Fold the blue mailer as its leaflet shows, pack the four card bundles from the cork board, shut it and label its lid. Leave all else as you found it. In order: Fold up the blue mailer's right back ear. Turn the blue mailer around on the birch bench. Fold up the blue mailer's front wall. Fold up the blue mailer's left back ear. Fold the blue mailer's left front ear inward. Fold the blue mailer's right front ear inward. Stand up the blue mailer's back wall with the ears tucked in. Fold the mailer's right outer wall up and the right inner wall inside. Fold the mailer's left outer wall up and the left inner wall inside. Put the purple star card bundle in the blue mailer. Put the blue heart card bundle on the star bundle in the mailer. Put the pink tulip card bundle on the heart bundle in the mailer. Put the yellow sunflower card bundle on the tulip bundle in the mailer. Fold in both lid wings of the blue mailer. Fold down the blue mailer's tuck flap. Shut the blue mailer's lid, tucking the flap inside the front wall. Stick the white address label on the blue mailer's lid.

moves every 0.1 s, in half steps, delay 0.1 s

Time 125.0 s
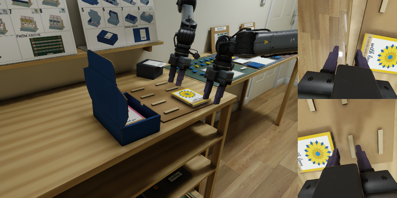C526 R528593490483598487439500580042e547510582 L561594447483598488440500580042e640518404

R498530500 L498530500
R503520494 L495520507
R511506486 L489506516
R510500488 L490500512
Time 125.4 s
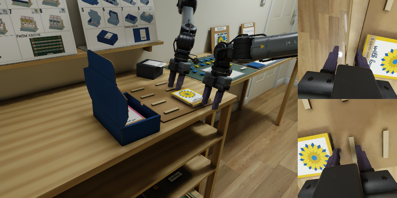C526 R529599489483598487439500580042e548512580 L560599448484598487439500579042e637518402

hold
R505500495500500498500
hold
hold
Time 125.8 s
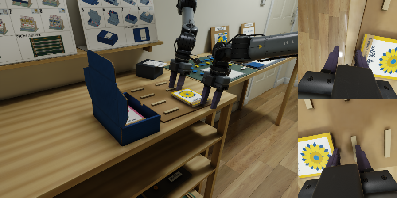C526 R529599488483598488440499580040e547512579 L560599448484598487439501579041e636518403

R503494494 L497494504
R503484494 L495482503
R499460492 L491460503
R489442484 L480442496
